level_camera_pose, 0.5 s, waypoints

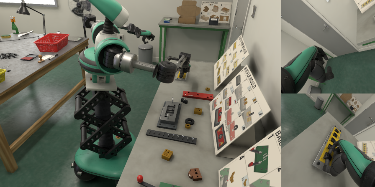R 289 718 1442, 0 100 1, 24 -1 97, 11, tips 17 29 106, 18 65 107, 6 44 65, -10 42 57, -22 41 52. L 77 602 1879, 31 90 32, -89 39 -25, 14, tips 17 -27 106, 17 -67 108, 6 -44 74, -10 -40 66, -21 -39 60. Base. Camera 731, 0 51 86, 100 1 0
R572680611500600501524499597011t500500500i500500500m500500500r500500500l500500500 L519651720531590532411539475014t500500500i500500500m500500500r500500500l500500500 B500500500

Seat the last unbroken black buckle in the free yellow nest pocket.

R572680611500600501524499597007t500501499i500496498r500499500 Li500499500m500500499
